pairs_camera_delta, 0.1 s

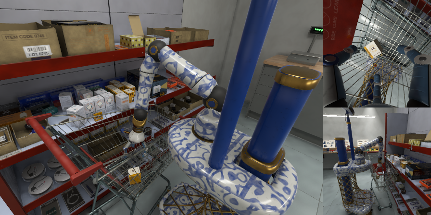R -160 259 974, -20 90 38, 69 -15 70, 103, tips 0 -59 146, 51 30 146, -51 30 147. Base. Camera 1413, 5 -86 -50

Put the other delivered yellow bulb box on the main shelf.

position x=-4 y=+37 z=-4 rotation rx=+0.8 ry=-2.6 rz=-3.5 grip=+1 thumb thumb_x=+0 thumb_y=+0 thumb_z=+0 index index_x=+0 index_y=+0 index_z=+0 middle middle_x=+0 middle_y=+0 middle_z=+0 | base forward=+0 left=+0 turn_left=+0.0
